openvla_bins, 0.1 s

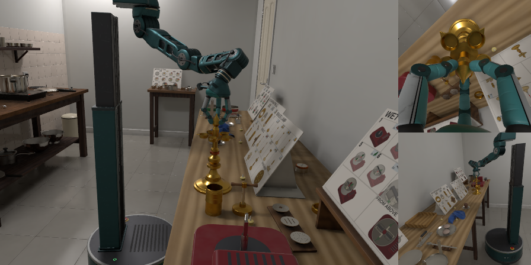R 67 -47 1146, -5 96 26, 93 -5 36, 23, tips 0 -21 151, 16 9 151, -18 10 151. Base. Camera 535, 4 -96 -26

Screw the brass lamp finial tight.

128 128 128 128 118 124 42 128 128 128 129 128 127 128 128 128 128 128 128
